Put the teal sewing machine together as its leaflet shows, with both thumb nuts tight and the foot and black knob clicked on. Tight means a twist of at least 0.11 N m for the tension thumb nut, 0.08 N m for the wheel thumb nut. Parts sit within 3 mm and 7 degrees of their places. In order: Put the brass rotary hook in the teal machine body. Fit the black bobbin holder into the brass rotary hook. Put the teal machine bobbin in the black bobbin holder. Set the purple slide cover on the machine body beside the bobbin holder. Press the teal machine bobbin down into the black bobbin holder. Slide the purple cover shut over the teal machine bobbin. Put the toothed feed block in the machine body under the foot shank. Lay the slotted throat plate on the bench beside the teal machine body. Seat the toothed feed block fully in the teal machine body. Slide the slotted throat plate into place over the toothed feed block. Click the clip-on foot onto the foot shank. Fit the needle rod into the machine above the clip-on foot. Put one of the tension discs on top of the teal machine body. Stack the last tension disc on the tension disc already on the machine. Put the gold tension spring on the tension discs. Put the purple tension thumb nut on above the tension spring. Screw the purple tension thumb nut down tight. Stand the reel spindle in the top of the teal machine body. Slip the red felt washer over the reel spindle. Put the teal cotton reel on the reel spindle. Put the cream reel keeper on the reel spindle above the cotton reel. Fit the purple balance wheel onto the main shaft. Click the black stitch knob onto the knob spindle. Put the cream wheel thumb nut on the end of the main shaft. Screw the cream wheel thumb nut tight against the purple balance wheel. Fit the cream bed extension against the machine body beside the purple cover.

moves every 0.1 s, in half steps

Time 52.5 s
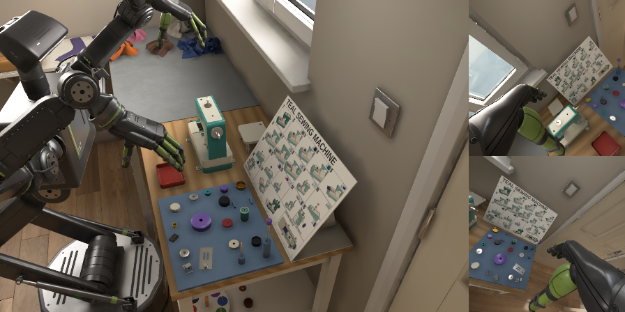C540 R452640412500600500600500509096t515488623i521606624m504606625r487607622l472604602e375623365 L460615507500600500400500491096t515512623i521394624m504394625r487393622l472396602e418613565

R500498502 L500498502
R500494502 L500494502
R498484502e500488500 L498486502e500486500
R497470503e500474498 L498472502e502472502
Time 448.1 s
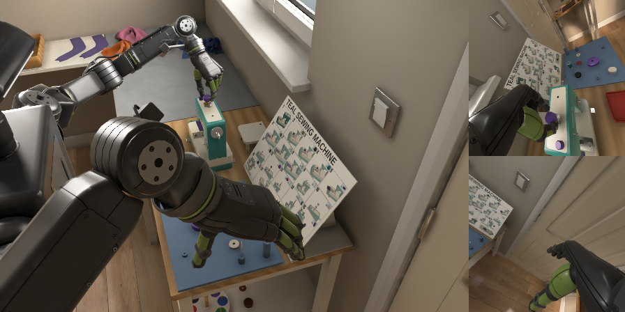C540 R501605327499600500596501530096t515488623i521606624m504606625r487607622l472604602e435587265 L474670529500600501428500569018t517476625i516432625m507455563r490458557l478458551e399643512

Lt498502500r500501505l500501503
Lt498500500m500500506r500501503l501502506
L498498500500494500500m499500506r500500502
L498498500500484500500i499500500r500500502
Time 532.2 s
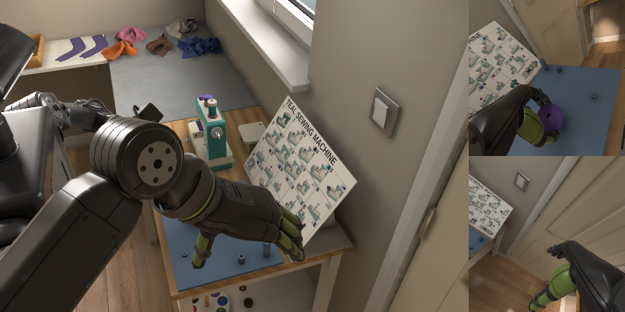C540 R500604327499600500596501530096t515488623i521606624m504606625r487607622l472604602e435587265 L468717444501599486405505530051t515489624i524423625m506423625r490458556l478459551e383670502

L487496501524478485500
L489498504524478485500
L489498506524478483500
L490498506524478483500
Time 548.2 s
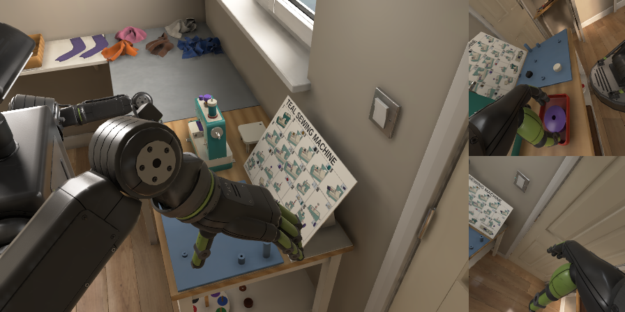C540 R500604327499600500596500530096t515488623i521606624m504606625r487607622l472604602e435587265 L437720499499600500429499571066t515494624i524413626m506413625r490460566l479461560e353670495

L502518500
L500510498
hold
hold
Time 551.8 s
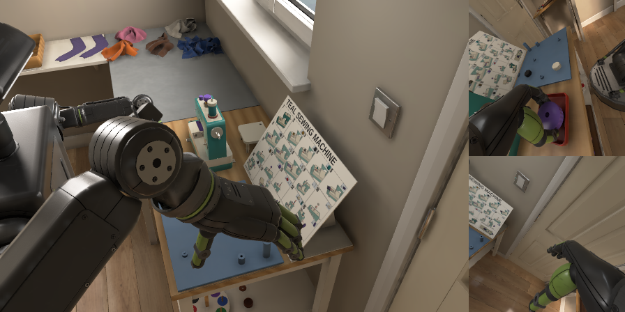C540 R500604327499600500596500530096t515488623i521606624m504606625r487607622l472604602e435587265 L438721499499600501429499571051t515487624i524421625m506421625r490460558l479460553e353671494

L500482500
L500488500r499499499l500499499
hold
hold
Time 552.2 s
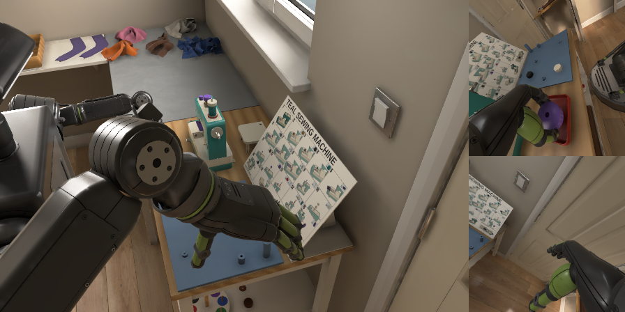C540 R500604327499600500596500530096t515488623i521606624m504606625r487607622l472604602e435587265 L438718499499600500429499571051t515487624i524421625m506421625r490458556l478459551e353670495

Lr500498499l500499499
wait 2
L505486497507496497500
L508476493512490492500
L513474488519484490500
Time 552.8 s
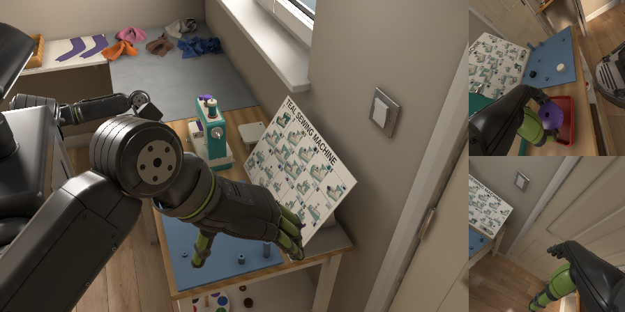C540 R500604328499600500596501530096t515488623i521606624m504606625r487607622l472604602e435587265 L439715499503600507426498567051t515487624i524421625m506421625r490457556l478458551e351670494

L518476483523482489500
L522478482525480487500
L526478483526480485500
L527480481526480485500
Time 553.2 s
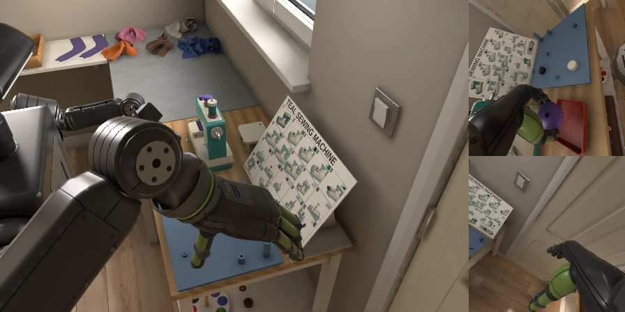C540 R500604327499600500596500530096t515488623i521606624m504606625r487607622l472604602e435587265 L443711496509597524417494556051t515487624i524421625m506421625r490457556l478458551e348672491

L529482480526480485500
L531482480526480485500
L531482480526480485500
L531484480525480487500
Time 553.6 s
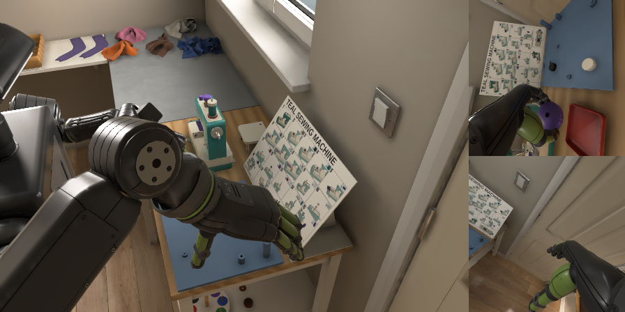C540 R500604327499600500596500530096t515488623i521606624m504606625r487607622l472604602e435587265 L451707492514588546408495539051t515487624i524421625m506421625r490457556l478458551e350678486

L531484478525480487500
L533482479526480485500
L533482480526480485500
L532484482526478485500
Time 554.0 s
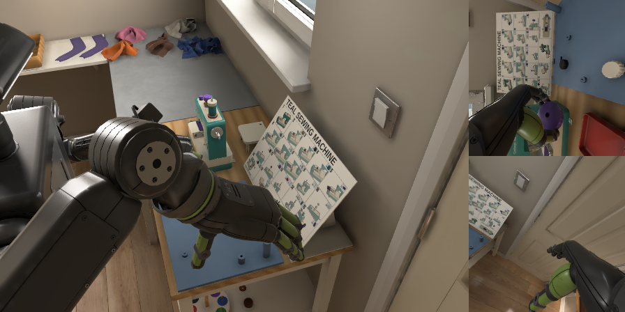C540 R500604327499600500596500530096t515488623i521606624m504606625r487607622l472604602e435587265 L458703488515576564403499524051t515487624i524421625m506421625r490457556l478458551e358689477

L534484483525478487500
L535484481525480487500
L534484483528480486500
L534486485528478486500
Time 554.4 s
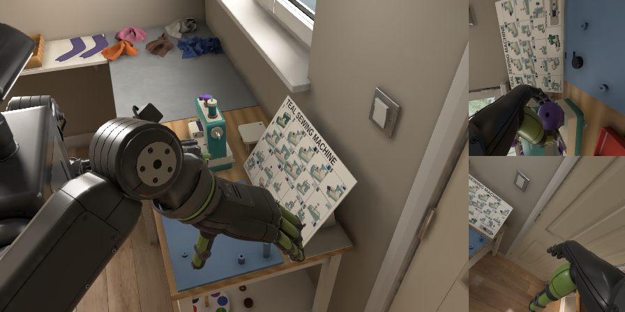C540 R500605327499600500596500530096t515488623i521606624m504606625r487607622l472604602e435587265 L465699485511563577401505510051t515487624i524421625m506421625r490457556l478458551e368699465

L534486485525478487500
L534486485525480487500
L534486487526480485500
L535486487528480486500
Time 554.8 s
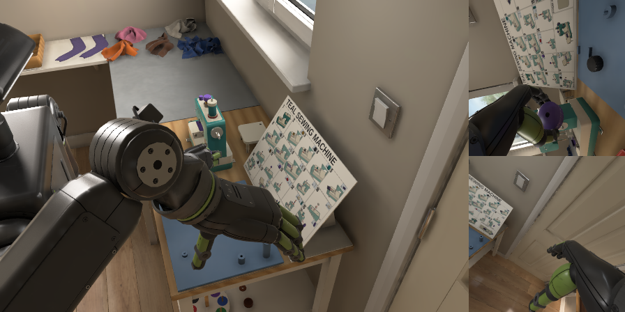C540 R501605327499600500596500530096t515488623i521606624m504606625r487607622l472604602e435587265 L473696481502544590402517494051t515487624i524421625m506421625r490457556l478458551e378704453

L533488489525480487500e549506480
L532488493525480487500e553498501
L532488495526480485500e557494512
L531488497526480485500e560490515
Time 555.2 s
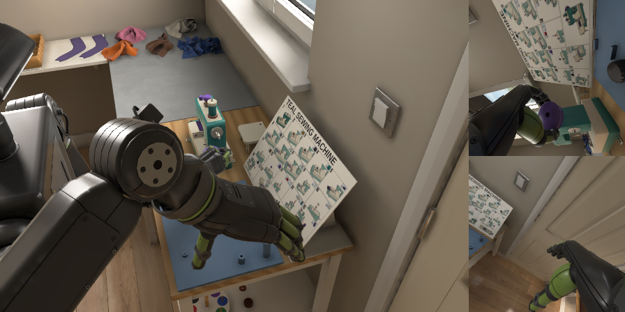C540 R501605327499600500596500530096t515488623i521606624m504606625r487607622l472604602e435587265 L479693479493529596405527485051t516487624i524421625m506421625r490457556l478458551e390704452

L531488500525480487500e562488515
L527488506525478487500e561486513
L524490511525478487500e556486506
L520492521523480487500
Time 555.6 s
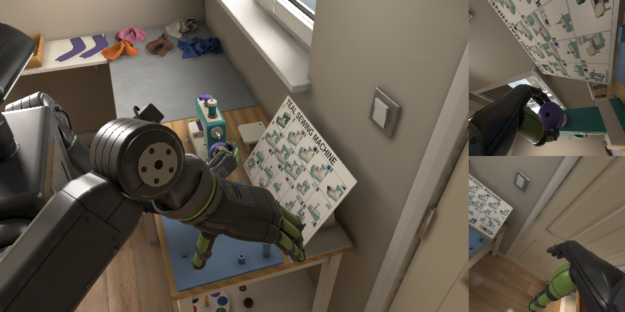C540 R501605327499600500596501530096t515488623i521606624m504606625r487607622l472604602e435587265 L486690481477509597413542476051t516487624i524421625m506421625r490457556l478458551e403701454

L516492530523482487500
L506494538516486491500
L499496541509492496500
L496498528
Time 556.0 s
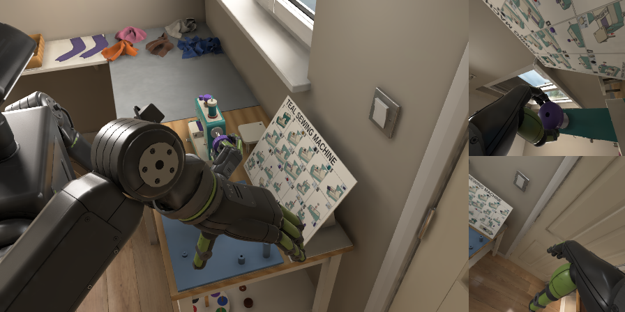C540 R501605327499600500596501530096t515488623i521606624m504606625r487607622l472604602e435587265 L487689488469500595418550473051t516487624i524421625m506421625r490457556l478458551e408699456

hold
hold
hold
hold
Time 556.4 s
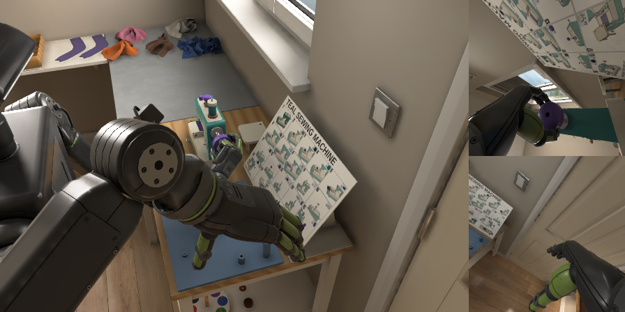C540 R501605327499600500596501530096t515488623i521606624m504606625r487607622l472604602e435587265 L487689489469500595418550473051t516487624i524421625m506421625r490457556l478458551e408699457

hold
L498498502500500498500
hold
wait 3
L496498501
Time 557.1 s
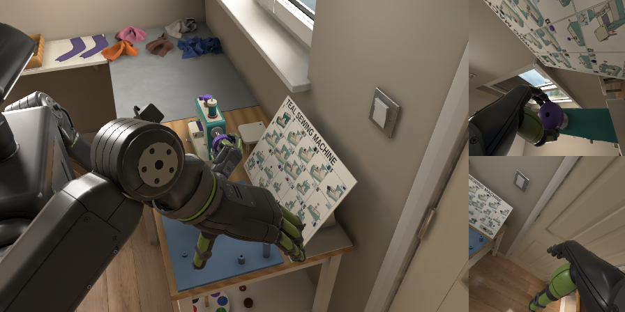C540 R501605327499600500596501530096t515488623i521606624m504606625r487607622l472604602e435587265 L487689488469500595418550473051t516487624i524421625m506421625r490457556l478458551e408699457

hold
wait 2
L495498503t500475495
L494498507
L494498509498500500500
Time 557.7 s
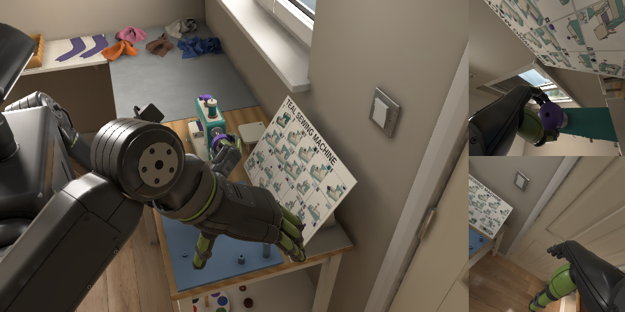C540 R501605327499600500596501530096t515488623i521606624m504606625r487607622l472604602e435587265 L487689489469500595418550473051t515487624i524421625m506421625r490457556l478458551e408699457

L496498509498502500500
L494498511498502500500
L494498511
L494498509498500500500
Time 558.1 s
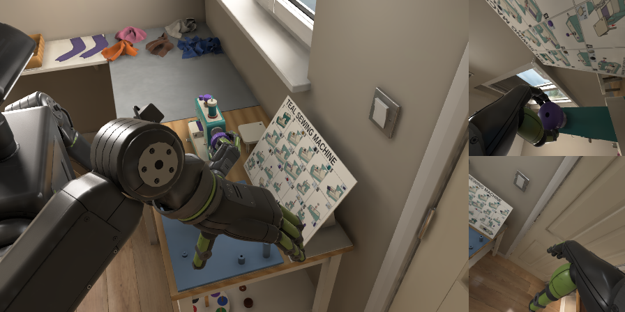C540 R501605327499600500596501530096t515488623i521606624m504606625r487607622l472604602e435587265 L486689491470501595418550473051t514487624i524421625m506421625r490457556l478458551e406699458

L496498507
L497498505t502474495
hold
L497498505
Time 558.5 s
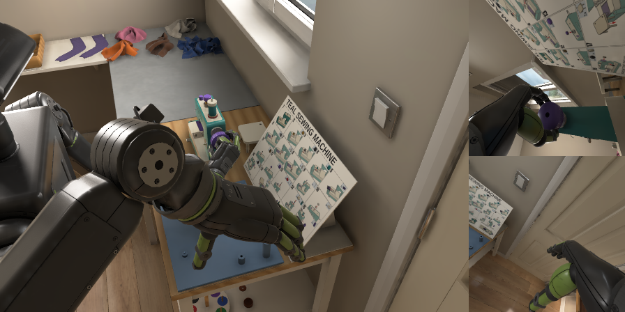C540 R501605327499600500596501530096t515488623i521606624m504606625r487607622l472604602e435587265 L486689492470502595418550473051t514487624i524421625m506421625r490457556l478458551e406699459

hold
L495498505
L495500505
L497500505
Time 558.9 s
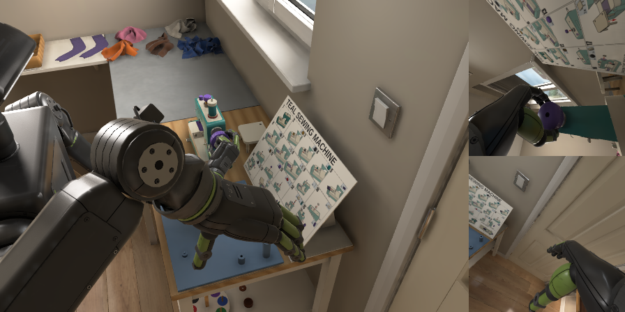C540 R501605327499600500596501530096t515488623i521606624m504606625r487607622l472604602e435587265 L485689493470502595418550473051t515487624i524421625m506421625r490457556l478458551e405699459

L497498505
L497498505
hold
L497500505t503474495
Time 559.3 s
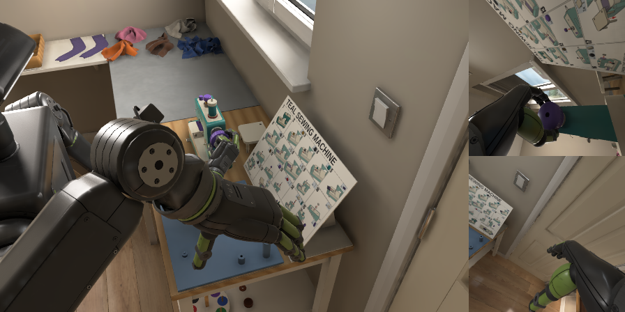C540 R501605327499600500596501530096t515488623i521606624m504606625r487607622l472604602e435587265 L485689493470502595418550473051t515487624i524421625m506421625r490457556l478458551e405699460

L496498509
L494498511
L494498511
L496500511
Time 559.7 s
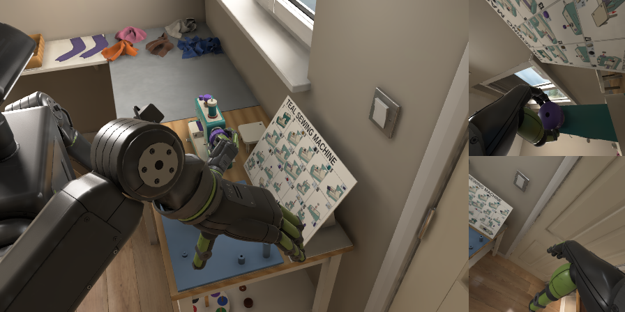C540 R501605327499600500596501530096t515488623i521606624m504606625r487607622l472604602e435587265 L485689495470502595418550473051t516487624i524421625m506421625r490457556l478458551e404699461

L494500511
L494498511
L494498511
L494498511
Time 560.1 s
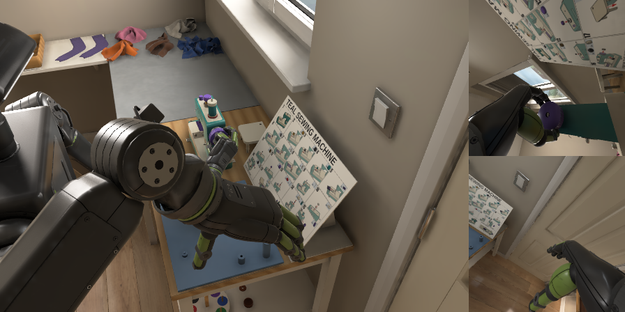C540 R501605327499600500596501530096t515488623i521606624m504606625r487607622l472604602e435587265 L484689497470502595418550473050t516487624i524421625m506421625r490457556l478458551e404698462

L494498511
L494498511
L494500511
L494500509
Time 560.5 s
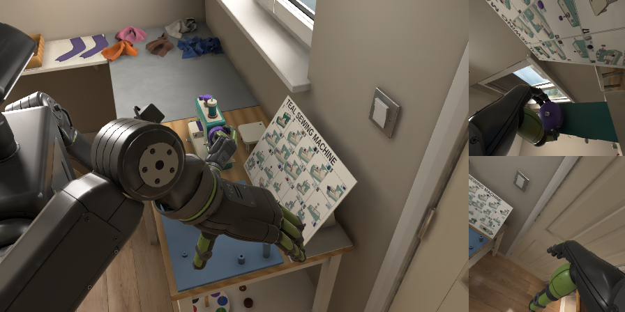C540 R501605327499600500596501530096t515488623i521606624m504606625r487607622l472604602e435587265 L483689499470502595418550473050t516487624i524421625m506421625r490457556l478458551e403698463

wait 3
Lt500487499i499507500m500507499
Lt501500500i500501500m500501500
Lt500502500i500498500m500498500
Lt500504500i500496500m500496500
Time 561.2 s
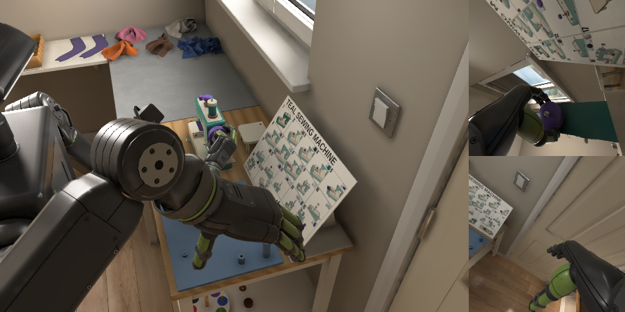C540 R501605327499600500596501530096t515488623i521606624m504606625r487607622l472604602e435587265 L483689500470502595418550473055t516489624i524419625m506419626r490457556l478458551e402698463

Lt500509500i500491500m500491500r500501502l500501501
Lt499508500i499491500m500491500r500503503l501503503
Lt499504500i499495500m500495500r500501505l501502505
Li499500500r500501503
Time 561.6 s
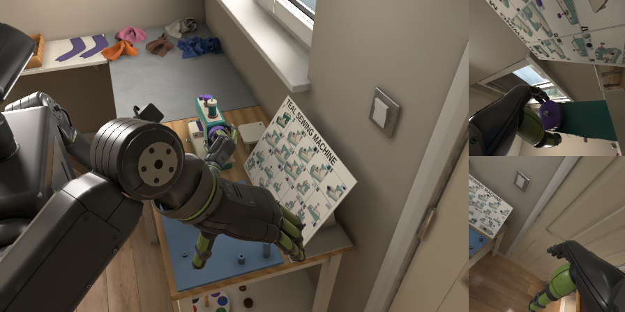C540 R501605327499600500595501530096t515488623i521606624m504606625r487607622l472604602e435587265 L483689500470502595418550473070t515496624i524410626m506411626r490459560l479461554e402698463

L502498492r500500502l500500503
L507498477t500499500r500499504l500499503
L510500465500502502500r500500504l500500503
L507504459497504503500l500500502
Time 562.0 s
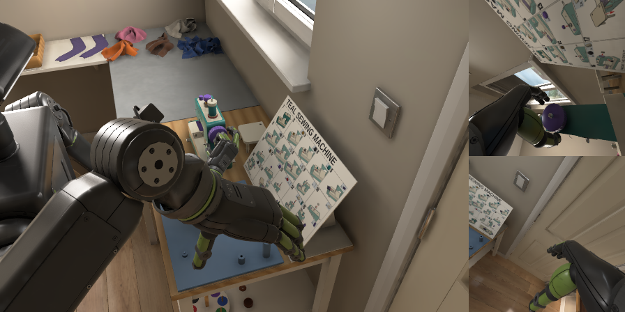C540 R501605327499600500596501530096t515488623i521606624m504606625r487607622l472604602e435587265 L485689494471502596417549474069t515495624i523411626m506411626r490459564l478460558e404699461

L503504468495504503500l500500501
L499502484r500501501l500500501
hold
Lr500501501
